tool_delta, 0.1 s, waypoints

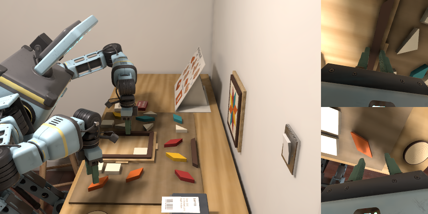R -240 701 1062, 0 100 0, 49 0 -87, 52. L -152 739 1488, -1 100 0, 3 0 100, 26. Base. Camera 1600, 0 39 92, 100 1 0

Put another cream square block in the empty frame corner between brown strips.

R500500500 L510510480500500499540 B500500500
